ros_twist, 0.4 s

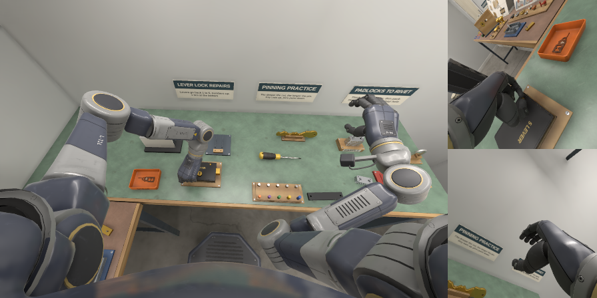R 479 -359 354, 77 -4 -64, 64 -3 77, 50, tips 15 14 124, 21 79 126, 4 79 125, -12 80 122, -28 82 109. L 388 170 34, 0 0 -100, 88 -47 0, 0, tips 17 -36 106, 19 -55 108, 6 -45 63, -10 -42 56, -22 -42 51. Base. Head 3 58. Camera 103 2 739, 53 3 -85, 5 -100 0

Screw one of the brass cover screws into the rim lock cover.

right_twist: {linear: {x: 0.000, y: 0.001, z: 0.000}, angular: {x: 0.00, y: 0.00, z: 0.00}}
right_gripper: {position: 0.050}
right_thumb: {thumb_x: 0.000, thumb_y: 0.000, thumb_z: 0.000}
right_index: {index_x: 0.000, index_y: 0.000, index_z: 0.000}
right_middle: {middle_x: 0.000, middle_y: 0.000, middle_z: 0.000}
right_ring: {ring_x: 0.000, ring_y: 0.000, ring_z: 0.000}
right_little: {little_x: 0.000, little_y: 0.000, little_z: 0.000}
left_twist: {linear: {x: 0.003, y: 0.000, z: 0.002}, angular: {x: 0.00, y: -0.01, z: 1.60}}
left_gripper: {position: 0.007}
left_thumb: {thumb_x: 0.000, thumb_y: 0.012, thumb_z: 0.004}
left_index: {index_x: -0.003, index_y: -0.015, index_z: -0.001}
left_middle: {middle_x: 0.000, middle_y: -0.001, middle_z: 0.008}
left_ring: {ring_x: 0.001, ring_y: 0.004, ring_z: 0.003}
left_little: {little_x: -0.001, little_y: 0.003, little_z: 0.005}
cmd_vel: {linear: {x: 0.000, y: 0.000}, angular: {z: 0.000}}
head: {pan: 0.00, tilt: 0.00}
